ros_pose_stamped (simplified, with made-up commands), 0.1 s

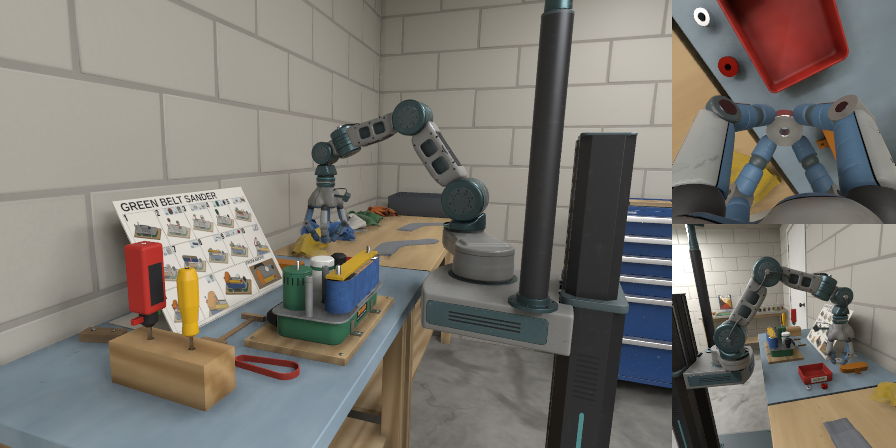R 564 -141 100, 0 0 -100, 91 41 0, 32, tips 0 -25 157, 26 0 157, 0 26 157, -25 0 157. Base. Camera -93 1059 370, 45 -88 -17, -89 -46 1
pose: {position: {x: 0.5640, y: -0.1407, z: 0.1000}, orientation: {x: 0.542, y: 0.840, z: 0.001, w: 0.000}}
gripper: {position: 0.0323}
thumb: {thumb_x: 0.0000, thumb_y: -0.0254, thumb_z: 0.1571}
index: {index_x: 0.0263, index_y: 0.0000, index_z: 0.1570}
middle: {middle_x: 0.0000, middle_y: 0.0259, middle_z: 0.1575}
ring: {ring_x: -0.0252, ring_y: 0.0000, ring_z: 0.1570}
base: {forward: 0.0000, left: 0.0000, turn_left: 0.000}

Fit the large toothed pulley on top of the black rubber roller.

pose: {position: {x: 0.5339, y: -0.0912, z: 0.1129}, orientation: {x: 0.542, y: 0.840, z: 0.000, w: -0.001}}
gripper: {position: 0.0176}
thumb: {thumb_x: 0.0000, thumb_y: -0.0138, thumb_z: 0.1523}
index: {index_x: 0.0110, index_y: 0.0000, index_z: 0.1499}
middle: {middle_x: 0.0000, middle_y: 0.0076, middle_z: 0.1491}
ring: {ring_x: -0.0081, ring_y: 0.0000, ring_z: 0.1492}
